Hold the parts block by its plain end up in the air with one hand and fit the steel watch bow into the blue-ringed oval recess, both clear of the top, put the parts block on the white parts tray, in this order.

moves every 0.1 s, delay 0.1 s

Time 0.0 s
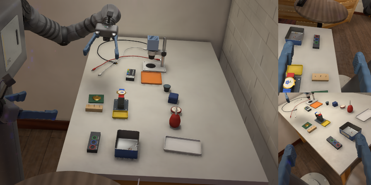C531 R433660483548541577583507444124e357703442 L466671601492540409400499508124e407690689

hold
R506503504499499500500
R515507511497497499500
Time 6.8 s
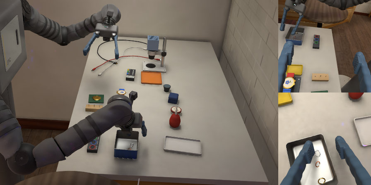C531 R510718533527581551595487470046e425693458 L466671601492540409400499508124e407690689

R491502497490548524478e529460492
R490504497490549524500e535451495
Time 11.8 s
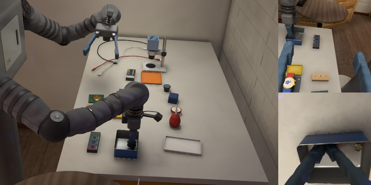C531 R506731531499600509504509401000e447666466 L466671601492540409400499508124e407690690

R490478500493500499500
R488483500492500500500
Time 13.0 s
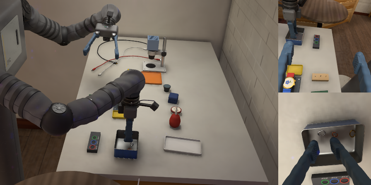C531 R503726531500600499504499400024e450660468 L466671601492540409400499508124e407690690

R510518509493502500500
R507518506
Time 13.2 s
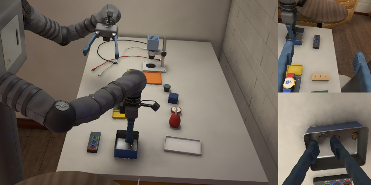C531 R505729533500600495503495400016e452660473 L466671601492540409400499508124e407690690

R504516504
R501512501e501501504
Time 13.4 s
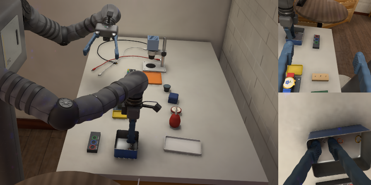C531 R506732534500600492502492400015e453661475 L466671601492540409400499508124e407690690

R500508500e501498501
R501505500
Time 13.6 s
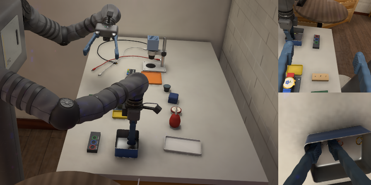C531 R506734534500600492502492400015e453661476 L466671601492540409400499508124e407690690

R500503500
R500503500
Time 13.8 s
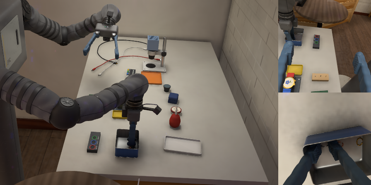C531 R506734534500600492502492400015e453660476 L466671601492540409400499508124e407690690

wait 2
R500501500
R500500499
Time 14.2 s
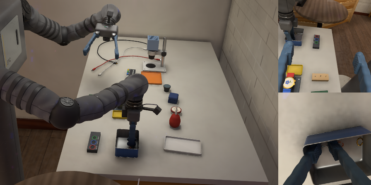C531 R506734534500600492502492400015e453661475 L466671601492540409400499508124e407690690

R500500498
R501500496
R501500495
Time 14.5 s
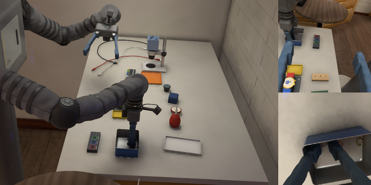C531 R506734534500600492502492400015e453660475 L466671601492540409400499508124e407690690

R501500495501500500500
hold
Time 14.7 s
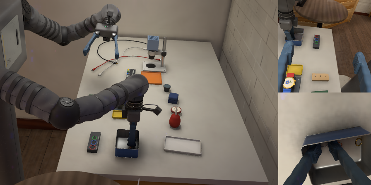C531 R506734533500600492502492400015e453660474 L466671601492540409400499508124e407690690

hold
R500499500501500500500
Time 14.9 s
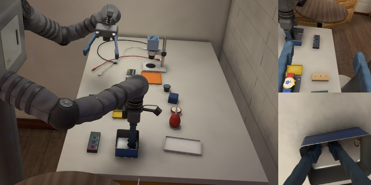C531 R506734533500600493502493400015e452660474 L466671601492540409400499508124e407690690

R500498502502500500500
R500498504503500500500
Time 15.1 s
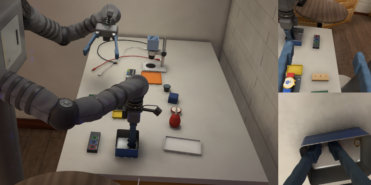C531 R506733533500600494502494400015e452661474 L466671601492540409400499508124e407690690

R500499506504500500500
R500501505
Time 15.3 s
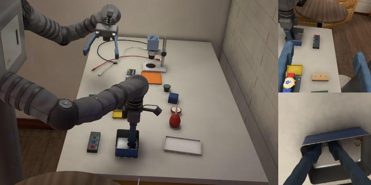C531 R506733534500600496502496400015e452661473 L466671601492540409400499508124e407690690

R501502503
R500503501
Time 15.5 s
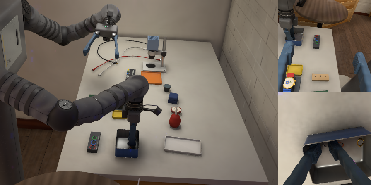C531 R506734534500600497502497400015e452661473 L466671601492540409400499508124e407690690

R500503500
R500503500
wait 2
R500503499
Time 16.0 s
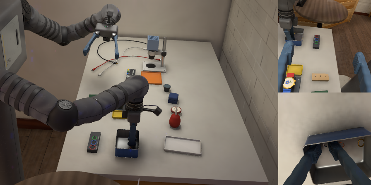C531 R506734534500600497502497400015e452661473 L466671601492540409400499508124e407690690

R500503498
R500503496
R500503495
R499503495
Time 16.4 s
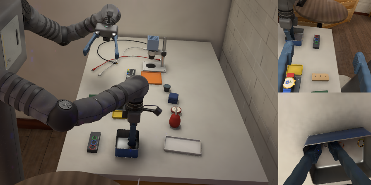C531 R507734534500600497502497400015e452661473 L466671601492540409400499508124e407690690

R499503496501500500500
R499502498507500501500
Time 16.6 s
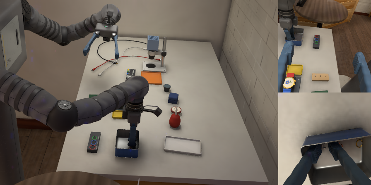C531 R507734533500600497502497400015e451662472 L466671601492540409400499508124e407690690

R499501498512500501500
R500501499512500500500
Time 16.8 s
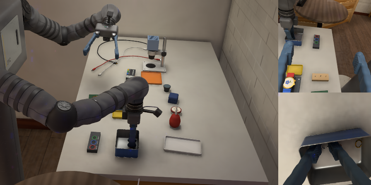C531 R506734533500600500502500400015e450663470 L466671601492540409400499508124e407690690

R500501499
hold
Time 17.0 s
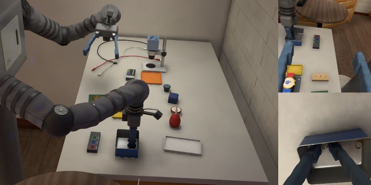C531 R506734533500600508502508400015e448664467 L466671601492540409400499508124e407690690

hold
hold
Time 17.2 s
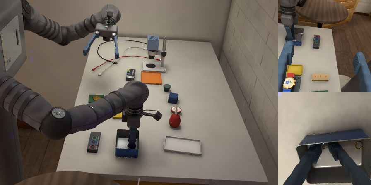C531 R506734533500600509502509400015e448665467 L466671601492540409400499508124e407690690

hold
hold
hold
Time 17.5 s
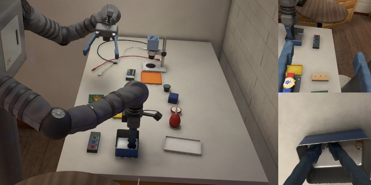C531 R506734533500600509502509400015e448665467 L466671601492540409400499508124e407690690

hold
hold
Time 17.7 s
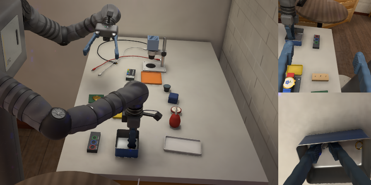C531 R506734533500600509502509400015e448665467 L466671601492540409400499508124e407690690

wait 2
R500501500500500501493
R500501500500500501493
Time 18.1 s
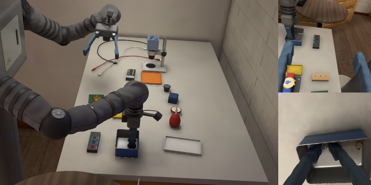C531 R506734533500600509502509400015e448665467 L466671601492540409400499508124e407690690

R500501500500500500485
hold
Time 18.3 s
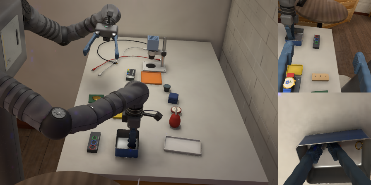C531 R506734533499600509502509400002e448665467 L466671601492540409400499508124e407690690

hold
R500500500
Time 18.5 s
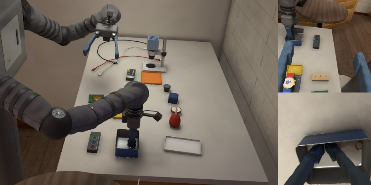C531 R506734533500600509502509400003e448665467 L466671601492540409400499508124e407690690

hold
hold
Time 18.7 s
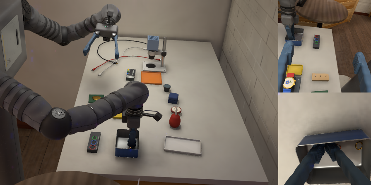C531 R506734533500600509502509400001e448665467 L466671601492540409400499508124e407690690

hold
R500489500499500500500 L500507488502500500500
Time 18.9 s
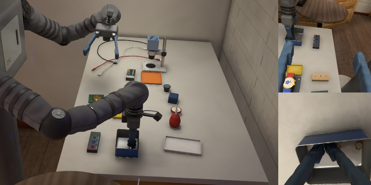C531 R506734533500600509502509400001e448665467 L466671601492540409400499508124e407690690

R500476499497500500500 L501514475504499500500
R501459498495500500500 L501523458507499499500
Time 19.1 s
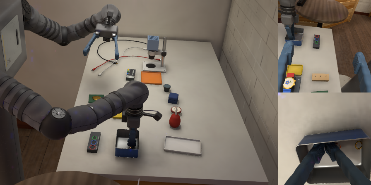C531 R506732532500600508502508400001e449663467 L466673598492542410400499508124e408690688

R499450497494500501500 L501529447508498499460
R490447497494502500500 L501532441509498499460e523515470
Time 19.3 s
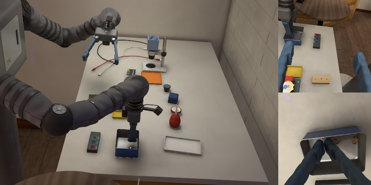C531 R506722532500600504502504400001e450658467 L467679588493547412400499507124e411692685

R479451497496505500500 L501534438509497499460e524516465
R464465497498509499500 L501534438510497499500e525515463
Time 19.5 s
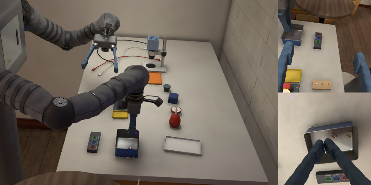C531 R504715532501600502500502400001e451652465 L467683580494550414400498506124e415694680

R452479497501512498500 L501535438510497498500e525513462
R445490498502514498500 L502538440510497498460e523511461
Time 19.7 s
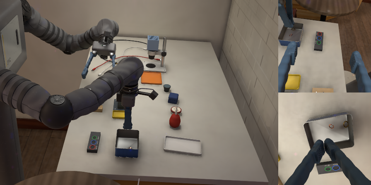C531 R495711531503600502492502400001e449651461 L468690568495556417400499505084e419697674

R445495498503514497500 L501542443510498498476e520512461
R452497498503512498500 L501548448510498499500
